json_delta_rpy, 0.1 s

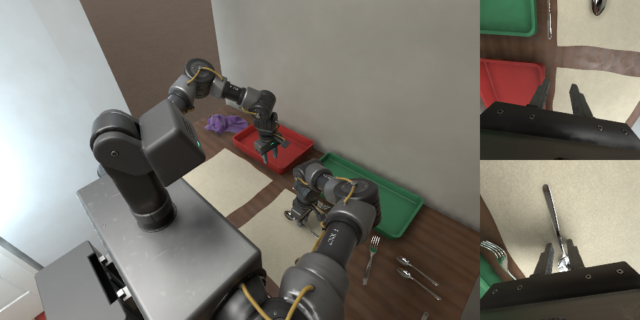R 524 -1 846, 0 0 -100, -100 -2 0, 26. L 594 235 1000, 11 0 -99, -98 16 -10, 40. Base. Camera 8 -310 1755, 45 58 -68, 73 -67 -9

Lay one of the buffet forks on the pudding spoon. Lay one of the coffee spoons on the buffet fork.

{"right": {"position": {"x": -0.3, "y": -1.5, "z": 8.9}}, "left": {"position": {"x": 1.7, "y": -2.9, "z": -2.4}, "rotation": {"roll": 0.1, "pitch": -0.1, "yaw": 0.2}}}
